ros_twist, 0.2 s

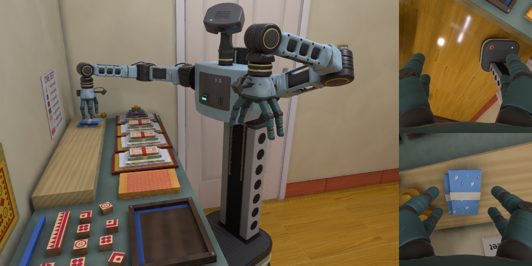R 471 -533 66, 0 0 -100, 58 81 0, 74, tips 19 -45 131, 19 45 131, -19 45 131, -19 -45 131. L 367 434 235, 0 0 -100, 0 -100 0, 112, tips 19 66 131, 19 -66 131, -19 -66 131, -19 66 131. Base. Camera 933 881 472, -60 -72 -34, -77 64 1

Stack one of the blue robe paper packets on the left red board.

right_twist: {linear: {x: 0.000, y: -0.003, z: -0.040}, angular: {x: 0.00, y: 0.00, z: 0.00}}
right_gripper: {position: 0.067}
right_thumb: {thumb_x: 0.000, thumb_y: 0.022, thumb_z: 0.000}
right_index: {index_x: 0.000, index_y: -0.029, index_z: 0.000}
right_middle: {middle_x: 0.000, middle_y: -0.026, middle_z: 0.000}
right_ring: {ring_x: 0.000, ring_y: 0.034, ring_z: 0.000}
left_twist: {linear: {x: 0.000, y: 0.000, z: 0.000}, angular: {x: 0.00, y: 0.00, z: 0.00}}
left_gripper: {position: 0.112}
left_thumb: {thumb_x: 0.000, thumb_y: 0.000, thumb_z: 0.000}
left_index: {index_x: 0.000, index_y: 0.000, index_z: 0.000}
left_middle: {middle_x: 0.000, middle_y: 0.000, middle_z: 0.000}
left_ring: {ring_x: 0.000, ring_y: 0.000, ring_z: 0.000}
cmd_vel: {linear: {x: 0.000, y: 0.000}, angular: {z: 0.00}}
